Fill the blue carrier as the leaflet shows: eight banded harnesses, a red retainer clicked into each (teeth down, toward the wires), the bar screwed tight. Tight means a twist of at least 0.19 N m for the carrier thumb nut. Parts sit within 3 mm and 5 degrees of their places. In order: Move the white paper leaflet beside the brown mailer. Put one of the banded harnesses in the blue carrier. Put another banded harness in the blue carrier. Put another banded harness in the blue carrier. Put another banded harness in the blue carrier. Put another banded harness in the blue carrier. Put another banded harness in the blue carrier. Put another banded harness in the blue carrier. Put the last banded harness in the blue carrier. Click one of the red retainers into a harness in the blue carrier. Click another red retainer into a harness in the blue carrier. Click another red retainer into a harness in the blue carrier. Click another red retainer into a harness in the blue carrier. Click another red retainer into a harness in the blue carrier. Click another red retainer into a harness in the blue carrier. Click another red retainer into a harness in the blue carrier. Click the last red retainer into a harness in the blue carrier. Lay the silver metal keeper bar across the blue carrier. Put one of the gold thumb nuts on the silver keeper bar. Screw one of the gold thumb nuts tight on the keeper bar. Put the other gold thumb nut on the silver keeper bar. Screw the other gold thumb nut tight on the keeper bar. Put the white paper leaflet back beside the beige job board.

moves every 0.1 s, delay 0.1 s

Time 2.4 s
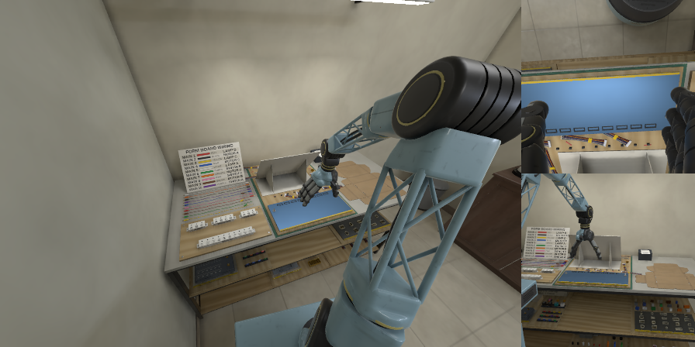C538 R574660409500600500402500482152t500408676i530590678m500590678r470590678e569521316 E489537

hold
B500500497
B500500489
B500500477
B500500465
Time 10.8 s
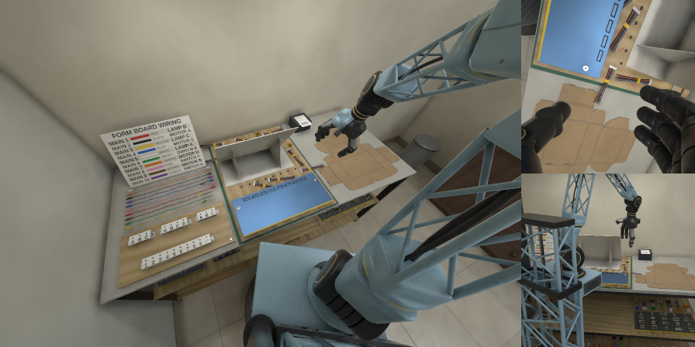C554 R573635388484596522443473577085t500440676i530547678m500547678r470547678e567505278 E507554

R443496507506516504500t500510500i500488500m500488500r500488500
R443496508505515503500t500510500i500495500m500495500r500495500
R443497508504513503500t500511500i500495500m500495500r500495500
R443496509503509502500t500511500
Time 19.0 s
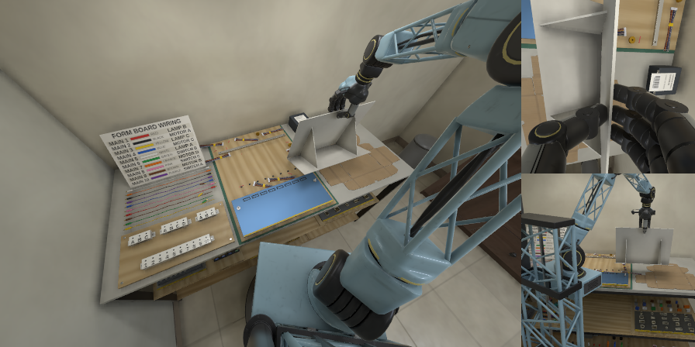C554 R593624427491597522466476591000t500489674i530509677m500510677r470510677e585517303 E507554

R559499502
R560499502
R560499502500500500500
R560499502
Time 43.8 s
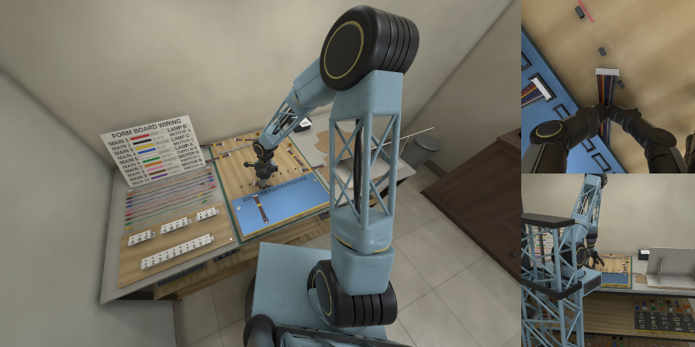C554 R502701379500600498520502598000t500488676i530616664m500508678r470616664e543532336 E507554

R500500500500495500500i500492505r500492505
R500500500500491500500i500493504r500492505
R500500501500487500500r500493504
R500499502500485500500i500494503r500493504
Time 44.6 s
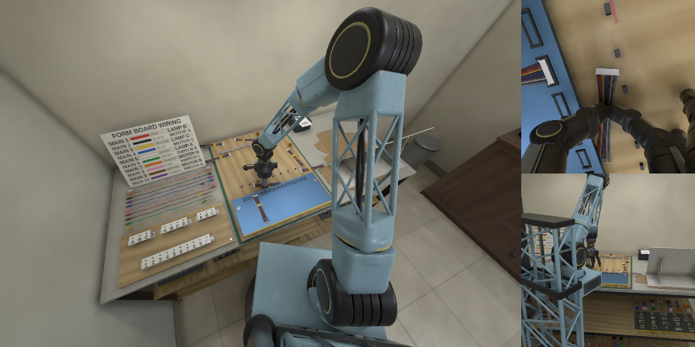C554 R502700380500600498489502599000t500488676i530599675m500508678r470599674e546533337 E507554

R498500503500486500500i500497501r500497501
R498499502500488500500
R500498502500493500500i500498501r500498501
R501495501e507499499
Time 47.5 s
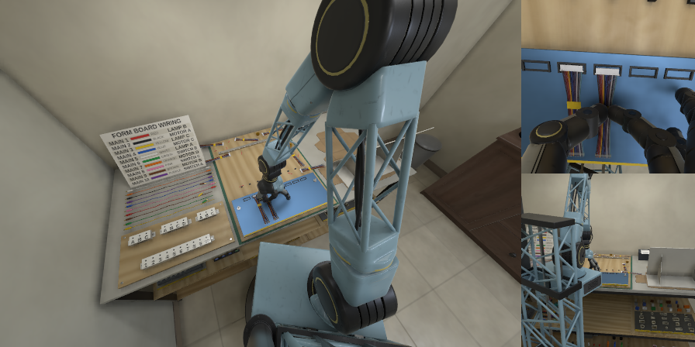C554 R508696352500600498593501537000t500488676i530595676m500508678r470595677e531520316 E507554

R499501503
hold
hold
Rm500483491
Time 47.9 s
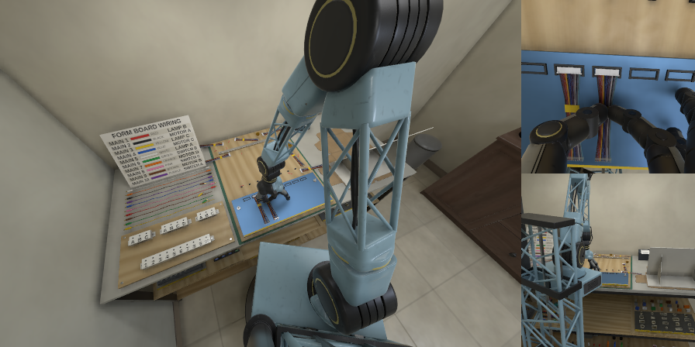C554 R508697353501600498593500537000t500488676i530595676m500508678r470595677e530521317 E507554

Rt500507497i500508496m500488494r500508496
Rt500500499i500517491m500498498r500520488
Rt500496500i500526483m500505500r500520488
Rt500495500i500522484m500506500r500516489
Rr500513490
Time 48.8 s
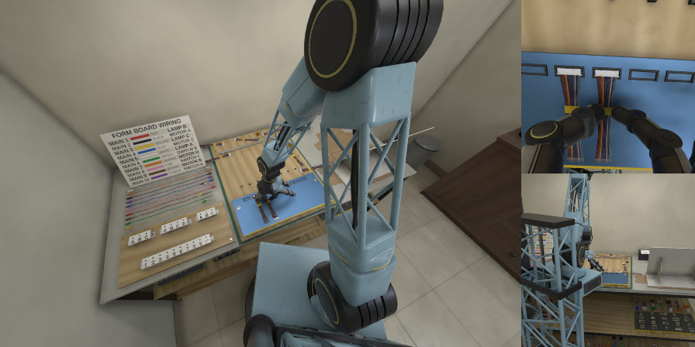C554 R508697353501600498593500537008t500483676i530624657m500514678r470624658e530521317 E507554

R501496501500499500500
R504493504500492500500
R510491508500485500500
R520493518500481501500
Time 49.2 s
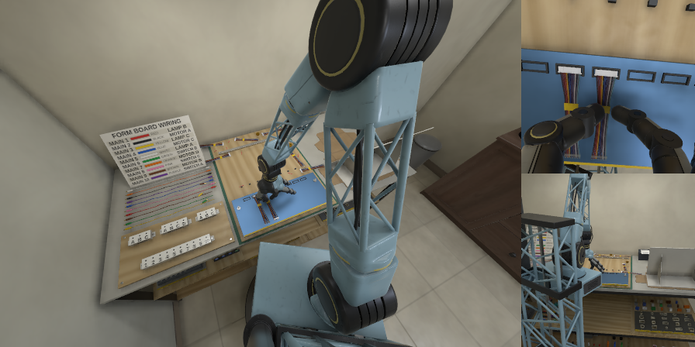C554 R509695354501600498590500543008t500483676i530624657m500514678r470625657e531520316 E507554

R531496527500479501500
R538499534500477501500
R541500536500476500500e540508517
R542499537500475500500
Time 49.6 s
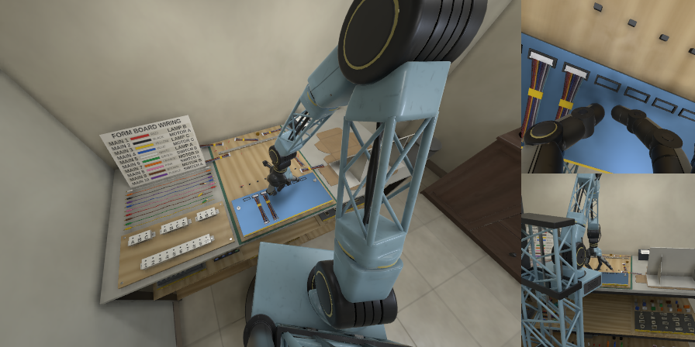C554 R521694365500600498573501568008t500483676i530624657m500514678r470625657e543520319 E507554

R544499539500474500500
R544499539500474501500
R544500539500474500500
R544500539501473500500
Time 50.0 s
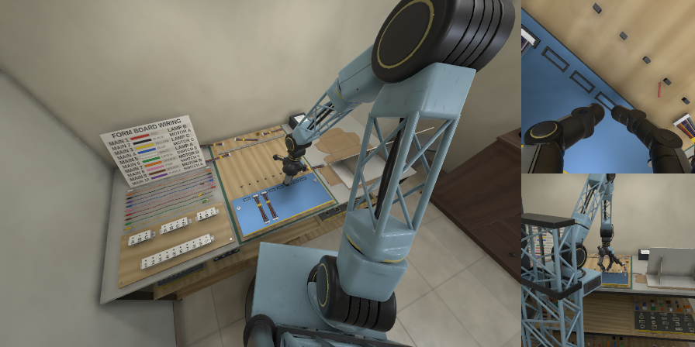C554 R539694380500600498544502590008t500483676i530625657m500514678r470625657e560524325 E507554

R543499539501473500500
R543499539500474501500
R543500538500475500500e543520510
R541501536500476500500e540520509
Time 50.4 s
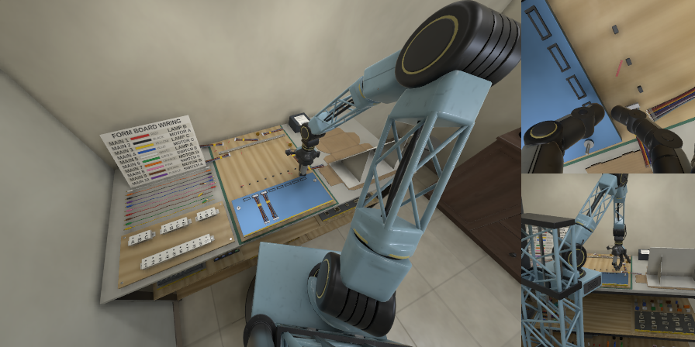C554 R556693396500600498508502600008t500483676i530625657m500514678r470625657e576531330 E507554

R536500532501478500500
R526503523501479500500
R515506514500481500500
R507505506500488500500
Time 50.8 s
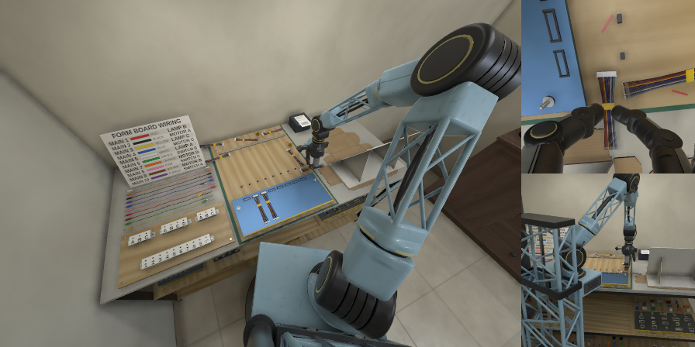C554 R569694407500600498477502597008t500483676i530625657m500514678r470625657e590538333 E507554

R502502502
hold
hold
hold
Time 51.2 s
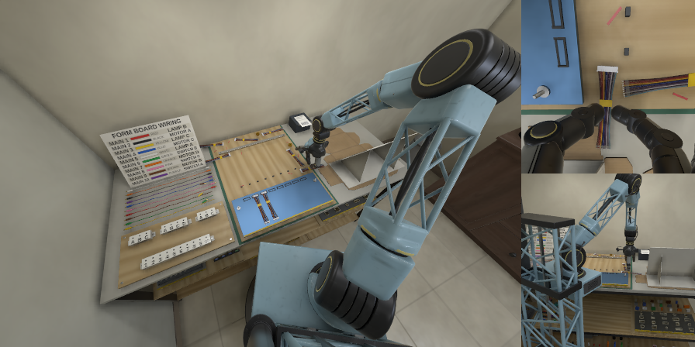C554 R570695408501600498470502595008t500483676i530625657m500514678r470625657e593541334 E507554

R500505500
R500511500
R500514500
R500513500
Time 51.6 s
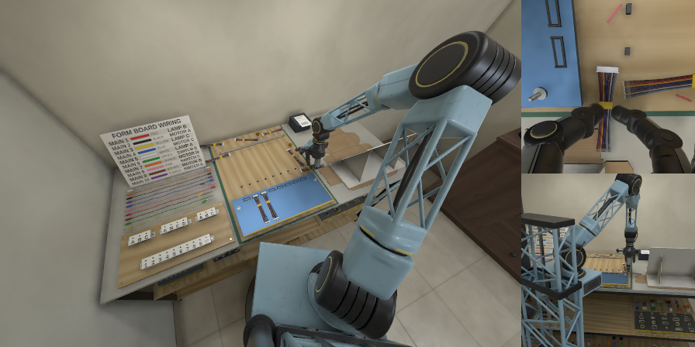C554 R570698408501600498470502595008t500483676i530625657m500514678r470625657e593542335 E507554

hold
R500503500
hold
hold
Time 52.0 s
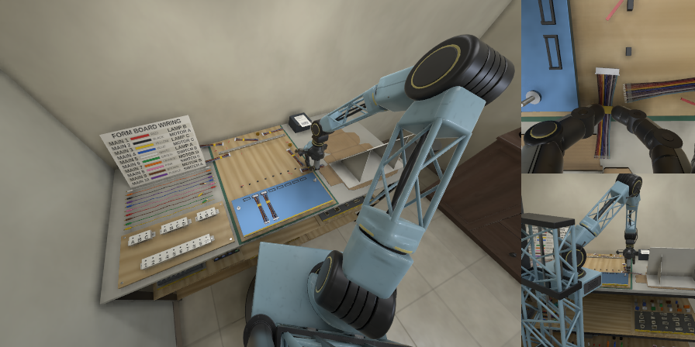C554 R570701408501600498470502595008t500483676i530625657m500514678r470625657e593543337 E507554

hold
R500500499t500503500m500497500
Rt500505500m500496500
Rm500495500
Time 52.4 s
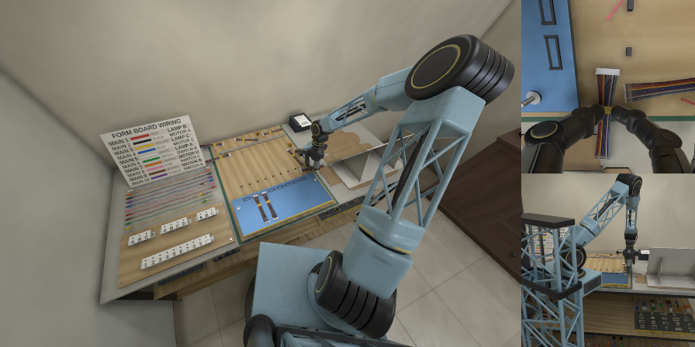C554 R570701408501600498470502595006t500484676i530625657m500513678r470625657e593543337 E507554

Rt500505500m500495500
Rt500502500m500499500
Rt500504498i500498502m500493497r500498502
Rt500509496i500494505m500486494r500493506
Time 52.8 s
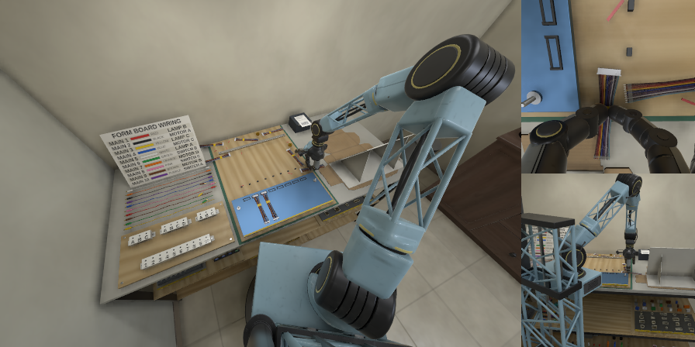C554 R570701408501600498470502595000t500488676i530625657m500509678r470625657e593543337 E507554

Rt500512495i500493506m500482492r500493506
Ri500492506r500492506
Ri500492506r500492506
Ri500492506r500492506
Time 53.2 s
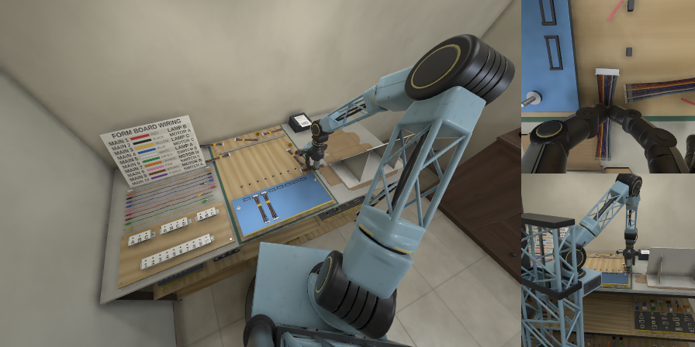C554 R570701408501600498470502595000t500488676i530616663m500509678r470616664e593543337 E507554

Ri500492505r500492505
Ri500492505r500492505
Ri500492505r500492505
R500498500i500492505r500492505
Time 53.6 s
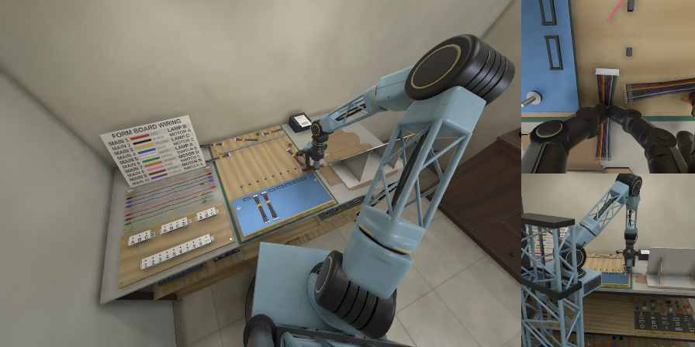C554 R570701408501600498470502595000t500489676i530606670m500509678r470606671e593543337 E507554

R500496500i500492504r500493504
R500491500i500493503r500496502
R500486500
R500480500i500497502r500498501
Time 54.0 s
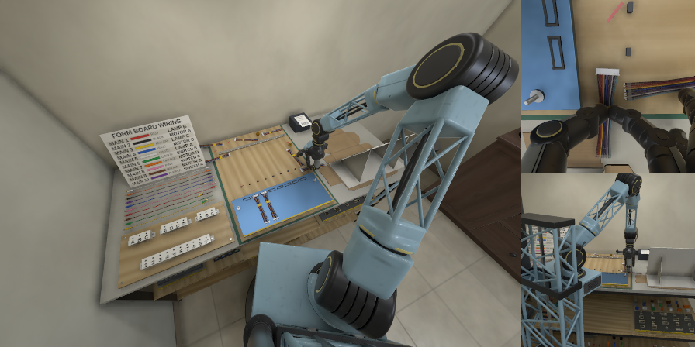C554 R570698408501600498470502595000t500489676i530597675m500509678r470599675e593542336 E507554

R499478498500502500500
R497480488500514500500e494483484
R496484476500528500500
R494491462500539500500
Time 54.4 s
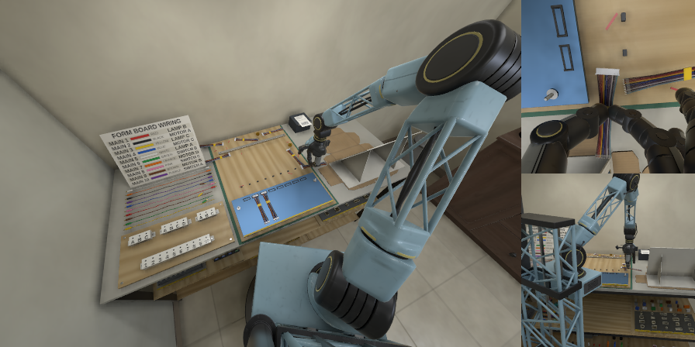C554 R569691405501600498482502598000t500489676i530595677m500509678r470597676e591537331 E507554

R492497455499544500500
R491500450499546501500
R491501451499547501500
R492503456500547500500
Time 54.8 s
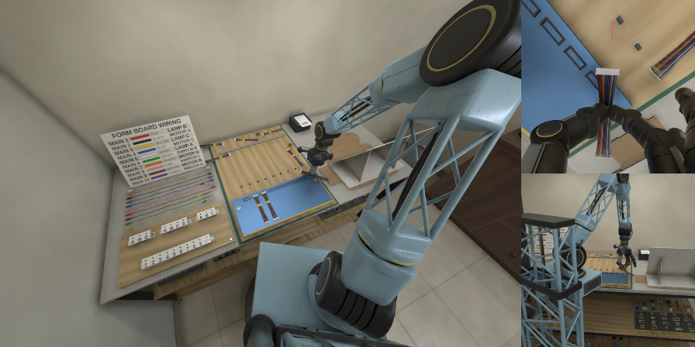C554 R566689387499600498542502591000t500489676i530595677m500509678r470597676e581527322 E507554

R493507465499546500500
R496510479499542500500
R499511491499536500500e488501506
R500507498500522500500
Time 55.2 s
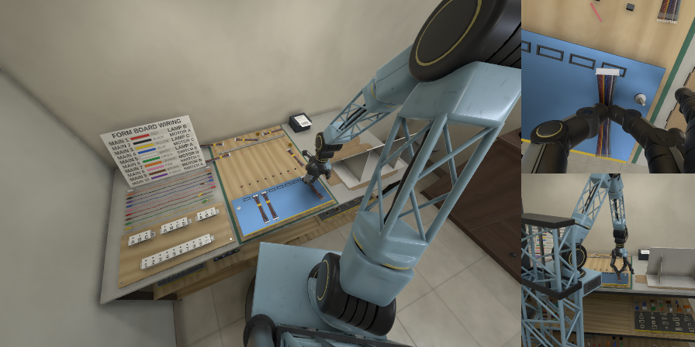C554 R564692375498600499587502549000t500489676i530595677m500509678r470597676e570521318 E507554

R500503500500509500500
hold
hold
R500504500499499499500
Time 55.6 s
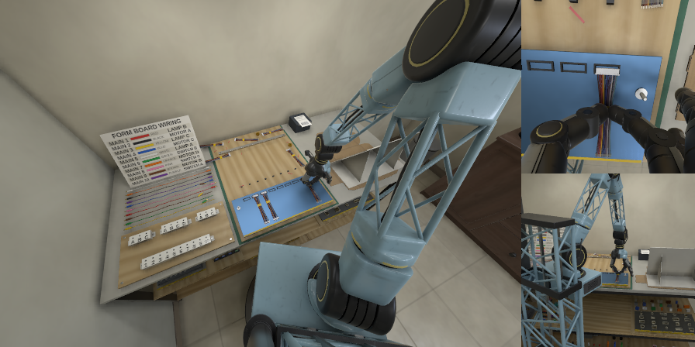C554 R564693375498600499593502537000t500489676i530595677m500509678r470597676e569522320 E507554

R499508499498500498500
R499511499
R499510500
R500506501
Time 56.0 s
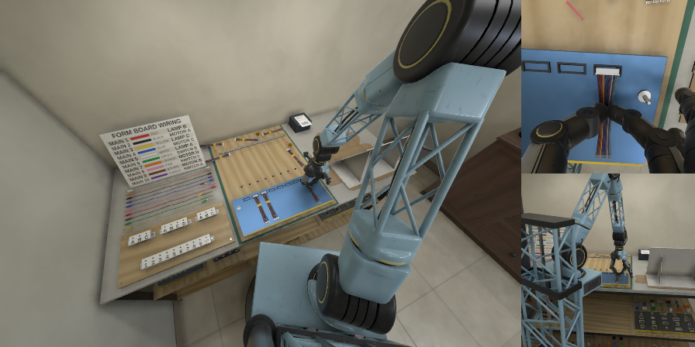C554 R564696374500600497593501537000t500489676i530595677m500509678r470597676e568523322 E507554

R499502503
hold
hold
R499500501
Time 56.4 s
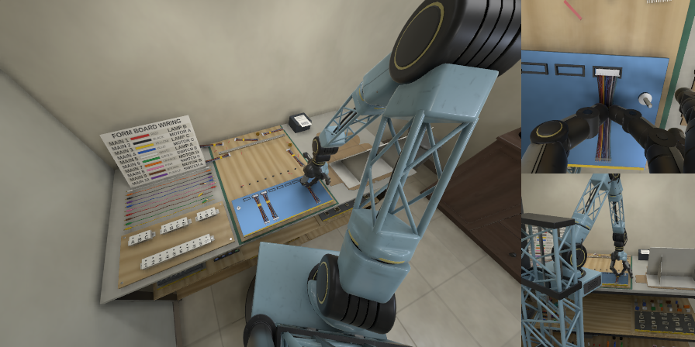C554 R563697375500600497593501537000t500489676i530595677m500509678r470597676e567525324 E507554

hold
hold
Rt500510495i500503498m500484492r500502499
Rt500504498i500514492m500493496r500513492
Rt500497500i500522487m500502499r500517490
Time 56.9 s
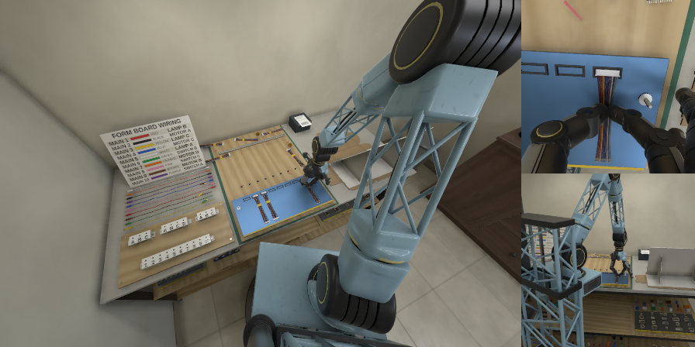C554 R563697375500600497593501537000t500489676i530596676m500509678r470598675e567525324 E507554

Rt500495500i500521486m500506500r500521486
Rt500495500i500515488r500515489
Ri500510492r500510492
hold
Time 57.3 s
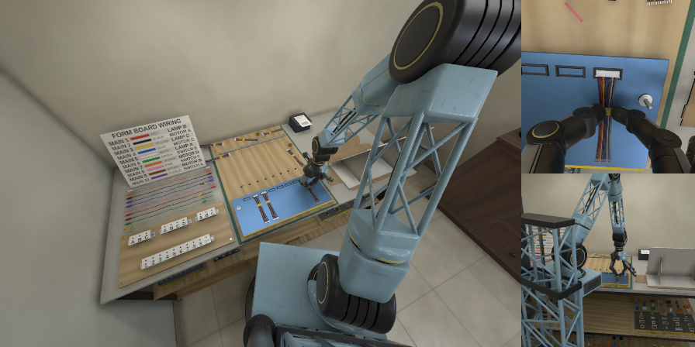C554 R563697375500600497593501537006t500485676i530620660m500514678r470621660e567525324 E507554

hold
R500499500
R500498500r500501499
R499495501500493500500
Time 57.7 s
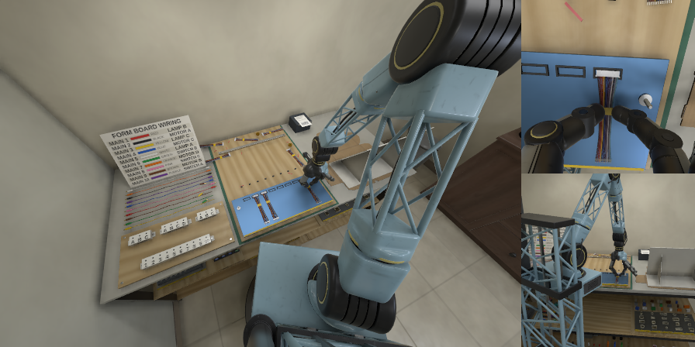C554 R563697375500600497593501537008t500483676i530625657m500515678r470624657e567525324 E507554

R496492504500482500500
R489492511500472500500
R480495519500467500500
R472498527500464500500
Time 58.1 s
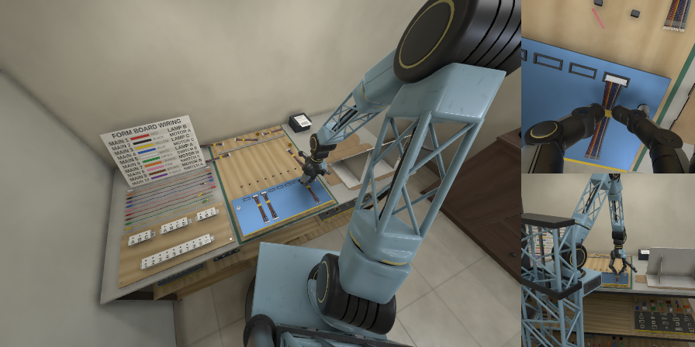C554 R560694378501600498580501561008t500483676i530625657m500515678r470625657e568524323 E507554

R467499533500462500500
R464499535500460500500e503515520
R463499536500459500500e505517521
R464499536500458501500
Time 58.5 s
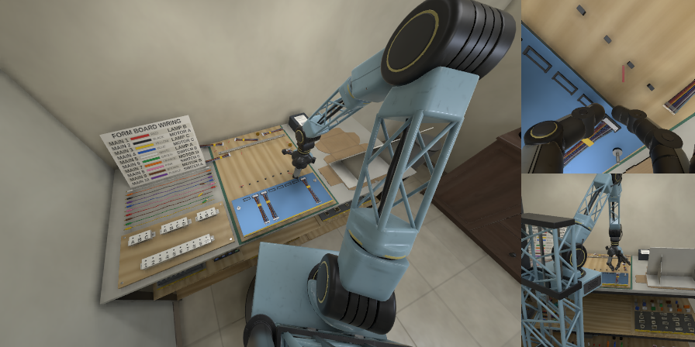C554 R547694391502600498536501593008t500483676i530625657m500515678r470625657e568528329 E507554

R464499536500457501500
R464500536501456501500
R463500536501455501500
R463500536500455500500
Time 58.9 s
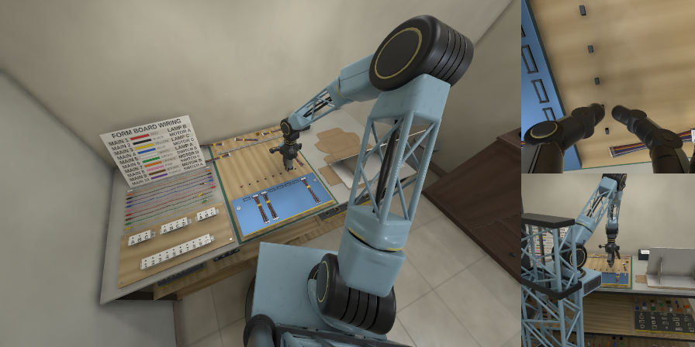C554 R533694406502600499476501597008t500483676i530625657m500515678r470625657e570537339 E507554

R463500536500454500500e505529526
R463499536501453501500e505532526
R464499536501453501500e504533526
R464499536501453500500e499534526
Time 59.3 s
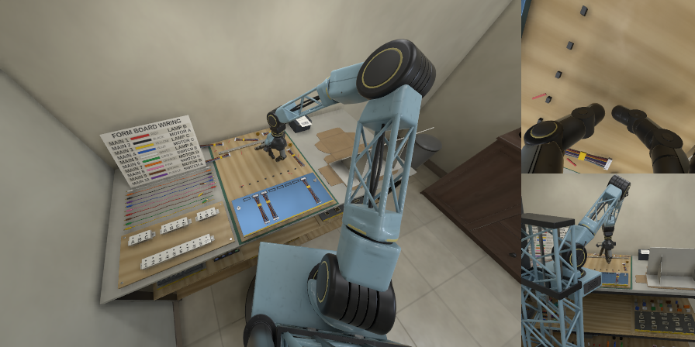C554 R518693421502600500422501562008t500483676i530625657m500515678r470625657e572548349 E507554

R463500536500453500500
R464500535500454500500
R465500535501455500500
R465500534501456500500
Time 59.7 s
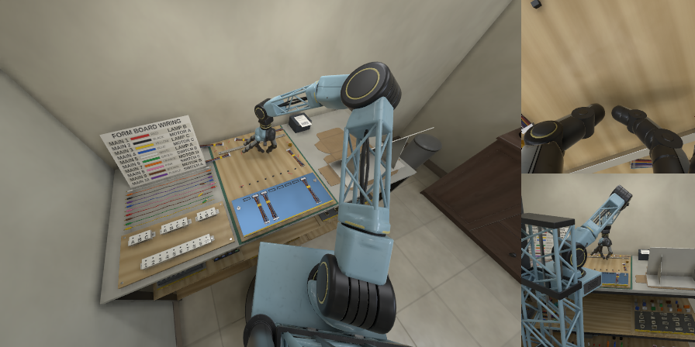C554 R503694435502600500400502502008t500483676i530625657m500515678r470625657e570564360 E507554

R465499534501457500500
R466500535501458500500e480539520
R465499535501459500500e476539518
R465500534501460500500e471538516
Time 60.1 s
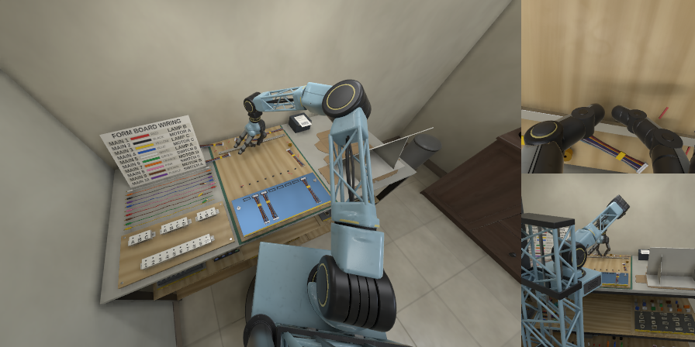C554 R489693449501600501417501445008t500483676i530625657m500515678r470625657e563578369 E507554

R465500534501462500500e465537514
R466500533501463500500
R469501531501464500500
R473502527502464500500
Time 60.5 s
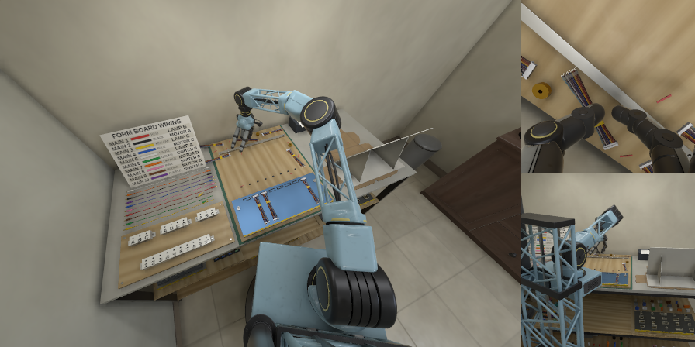C554 R476694462500600500457500410008t500483676i530625657m500515678r470625657e550595375 E507554

R481504519502466500500
R489506511502471500500
R496504504502483500500
hold
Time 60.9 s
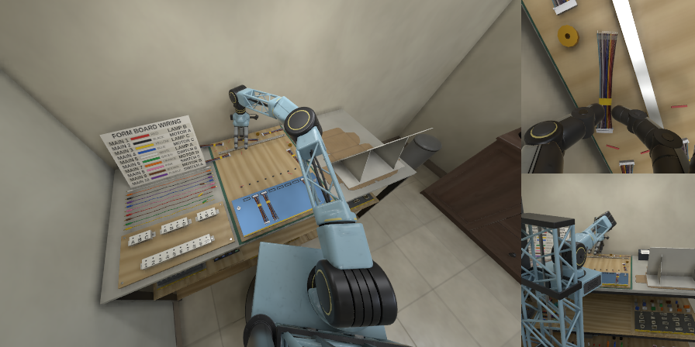C554 R469696469500600501499501400008t500483676i530625657m500515678r470625657e537605376 E507554

R500499500501499500500
hold
hold
hold
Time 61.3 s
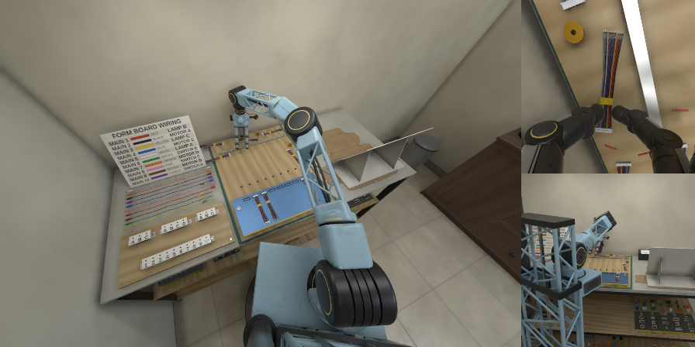C554 R469696469500600502502502400008t500483676i530625657m500515678r470625657e537605376 E507554

R501502500500501500500
R501505500500502500500
R502511500500503500500
R502513500
R502513499e503509502
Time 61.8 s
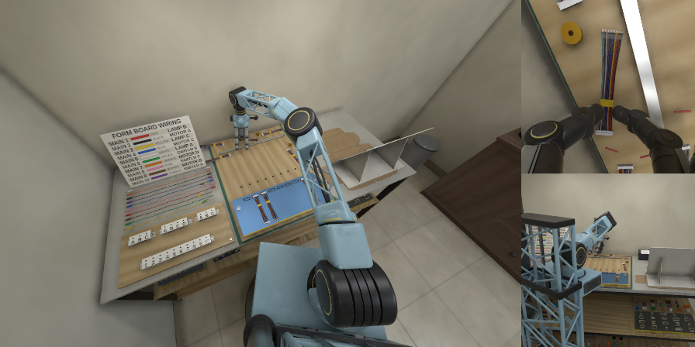C554 R469698470500600502500502400008t500483676i530625657m500515678r470625657e537606377 E507554

R501509499500501500500
hold
hold
Rt500501500m500499500
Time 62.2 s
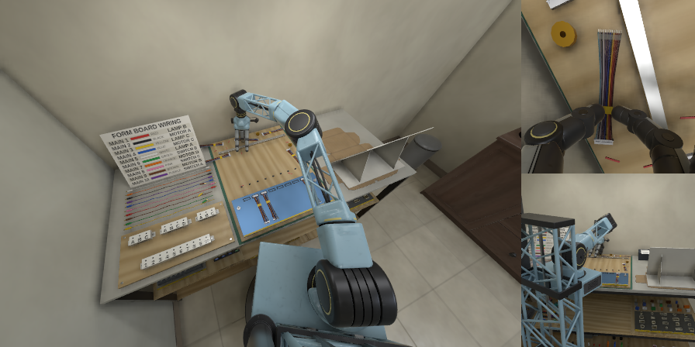C554 R470701469500600502498502400008t500483676i530625657m500515678r470625657e538608377 E507554

Rt500504500m500495500
hold
Rt500504500m500495500
Rt500504500m500495500
Rt500502500m500499500
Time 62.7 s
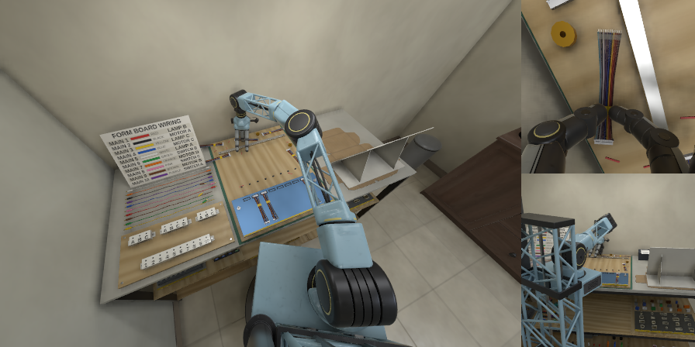C554 R470701469500600502498502400000t500487676i530625657m500510678r470625657e538608377 E507554

Rt500504498i500499501m500493497r500498502
Rt500509496i500495504m500487494r500494505
Rt500512495i500491508m500482492r500493506
Rr500492506
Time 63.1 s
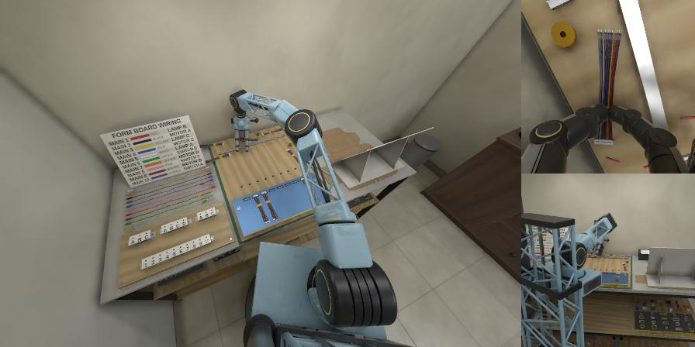C554 R470701469500600502498502400000t500488676i530621660m500508678r470621660e538608377 E507554

Ri500492506r500492506
Ri500492506r500492506
Ri500492506r500492505
Ri500493505r500492505
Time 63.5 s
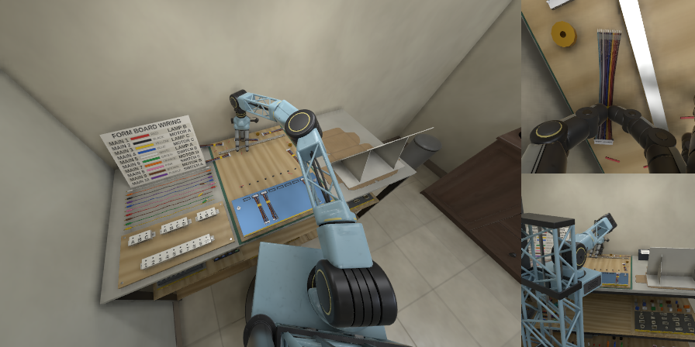C554 R470701469500600502498502400000t500488676i530612668m500508678r470612667e538608377 E507554

R500500500i500497502r500492505
R500498500r500492505
R500494500r500493504
R500488500
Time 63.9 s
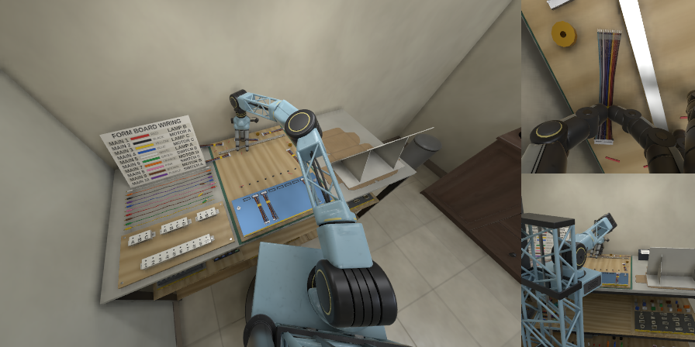C554 R470701469500600502498502400000t500488676i530607671m500508678r470602673e538608377 E507554

R501482500i500499500
R501479500
R505478494500502500500i500497501r500498501
R514480482500506500500i500495503
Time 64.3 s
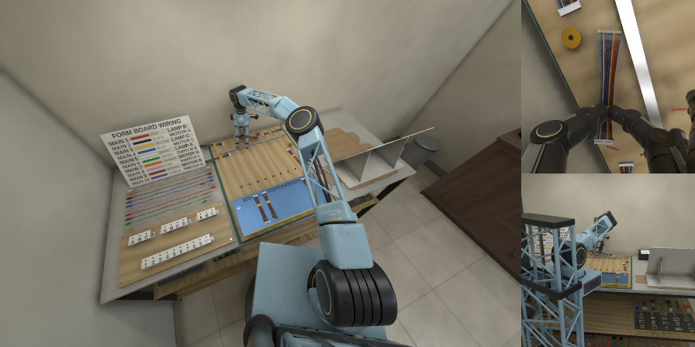C554 R470694469500600502498502400000t500488676i530606671m500508678r470599675e538605377 E507554

R525485470500509500500i500493503
R533492462499511500500e554464491
R535498457499512501500i500496502
R537500455499513501500i500496502
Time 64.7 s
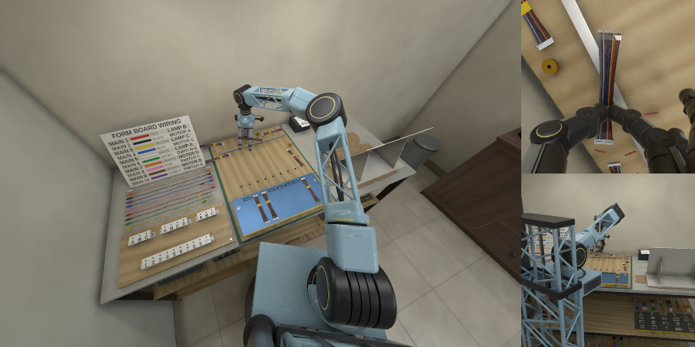C554 R480689457501600503485503401000t500488676i530598674m500508678r470597676e553591374 E507554

R539500453499513500500
R539500453498514500500
R539500453498515500500e540469478
R539500453498516500500e537470476
